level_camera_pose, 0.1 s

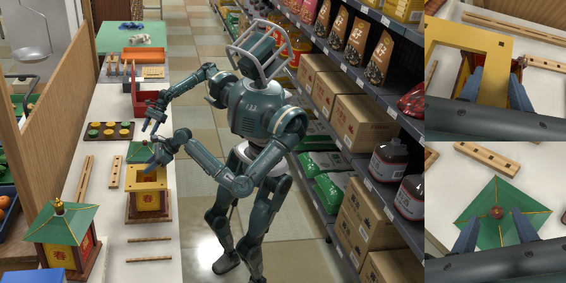R -295 1034 1651, -41 74 -53, -79 0 61, 52. L -233 935 1220, -71 70 -9, -12 -1 99, 40. Base. Camera 1154, 2 55 84, 100 -4 0
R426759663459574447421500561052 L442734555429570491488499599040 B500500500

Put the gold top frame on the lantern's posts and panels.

L440734566429570491488500599028
